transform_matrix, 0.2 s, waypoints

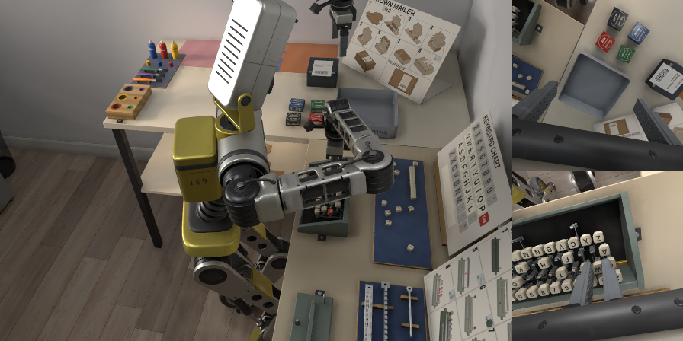R 324 85 73, 0 0 -100, 27 96 0, 14. L 388 392 316, 0 0 -100, 0 100 0, 110. Base. Camera 73 -932 1051, 1 73 -69, 99 -7 -7
right matrix: -0.963 0.270 0.003 0.324 0.270 0.963 -0.002 0.085 -0.003 -0.001 -1.000 0.073; gripper: 0.014
left matrix: -1.000 -0.001 0.000 0.388 -0.001 1.000 0.000 0.392 0.000 0.000 -1.000 0.316; gripper: 0.110
base: 0.000 0.000 0.000

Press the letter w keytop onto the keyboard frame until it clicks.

right matrix: -0.964 0.267 -0.005 0.326 0.267 0.964 -0.001 0.085 0.004 -0.002 -1.000 0.067; gripper: 0.024
left matrix: -1.000 -0.001 0.000 0.387 -0.001 1.000 0.000 0.392 0.000 0.000 -1.000 0.316
